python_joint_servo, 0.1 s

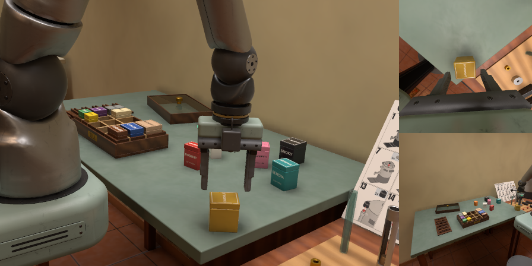R joints 57 23 41 139 -35 27 -42, 348 -111 90, 0 0 -100, 82 -57 0, 68. Torso joints 531. Base. Camera -112 -650 411, 56 77 -31, 81 -58 4
arm.servo_j([0.991, 0.405, 0.713, 2.430, -0.605, 0.476, -0.727])
arm.gripper.move(0.068)
torso.move(0.531)
base.move(0.000, 0.000, 0.000)

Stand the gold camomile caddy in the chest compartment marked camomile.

arm.servo_j([0.933, 0.440, 0.651, 2.434, -0.666, 0.437, -0.672])
